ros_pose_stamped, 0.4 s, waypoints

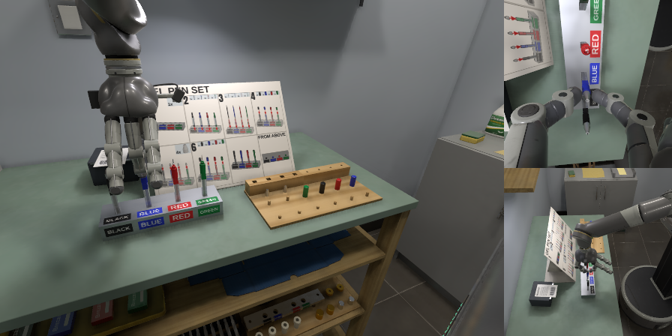R 681 80 145, -8 3 -100, -94 32 9, 13, tips 0 -20 177, 30 125 157, 0 16 178, -30 125 157. Camera 169 194 389, 69 -56 -46, -62 -79 3
pose: {position: {x: 0.6805, y: 0.0799, z: 0.1453}, orientation: {x: 0.583, y: -0.811, z: -0.035, w: 0.024}}
gripper: {position: 0.0129}
thumb: {thumb_x: 0.0000, thumb_y: -0.0205, thumb_z: 0.1765}
index: {index_x: 0.0303, index_y: 0.1246, index_z: 0.1567}
middle: {middle_x: 0.0000, middle_y: 0.0157, middle_z: 0.1777}
ring: {ring_x: -0.0303, ring_y: 0.1245, ring_z: 0.1568}

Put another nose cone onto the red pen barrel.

pose: {position: {x: 0.6806, y: 0.0801, z: 0.1521}, orientation: {x: 0.583, y: -0.811, z: -0.035, w: 0.024}}
gripper: {position: 0.0140}
thumb: {thumb_x: 0.0000, thumb_y: -0.0204, thumb_z: 0.1755}
middle: {middle_x: 0.0000, middle_y: 0.0168, middle_z: 0.1777}
ring: {ring_x: -0.0303, ring_y: 0.1252, ring_z: 0.1574}
